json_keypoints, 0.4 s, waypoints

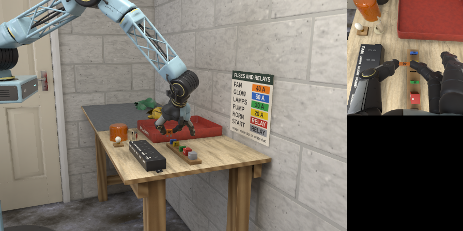R 753 -154 99, -5 63 -78, 99 12 3, 24, tips 0 -27 175, 30 98 175, 0 21 177, -30 98 175. Base. Camera 466 -1390 434, 23 95 -21, 97 -24 0
{"arm": {"points": [758.5, -229.8, 192.0, 730.9, -156.9, 98.2, 774.8, -151.7, 99.7], "thumb": [0.0, -26.7, 175.4], "index": [30.3, 97.9, 175.3], "middle": [0.0, 20.8, 177.4], "ring": [-30.3, 97.9, 175.3]}, "base": [0.0, 0.0, 0.000]}

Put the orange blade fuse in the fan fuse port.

{"arm": {"points": [674.5, -203.9, 203.2, 653.0, -130.2, 109.8, 682.2, -126.5, 110.6], "thumb": [0.0, -19.3, 173.5], "index": [30.3, 97.7, 175.5], "middle": [0.0, 9.0, 173.5], "ring": [-30.3, 97.7, 175.5]}, "base": [0.3, 0.0, 0.000]}
